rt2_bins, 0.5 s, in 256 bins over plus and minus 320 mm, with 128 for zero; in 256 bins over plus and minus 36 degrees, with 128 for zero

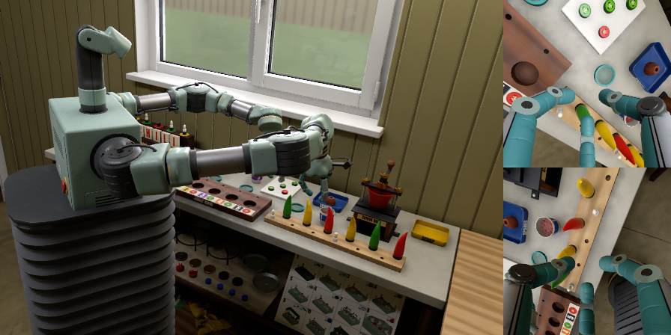R 648 -198 198, 25 8 -97, -93 -27 -26, 34, tips 0 -25 146, 22 13 147, -21 12 146. L 652 28 156, 31 8 -95, 91 26 32, 34, tips 0 25 147, 22 -12 146, -22 -12 146. Base. Camera -168 -1071 809, 49 76 -42, 86 -51 7

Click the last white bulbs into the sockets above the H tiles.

0 135 124 119 128 126 139 194 128 128 128 128 128 128 128 128 128 125 123 130 128 128 137 194 128 128 128 128 128 128 128 128 128 128 128 128
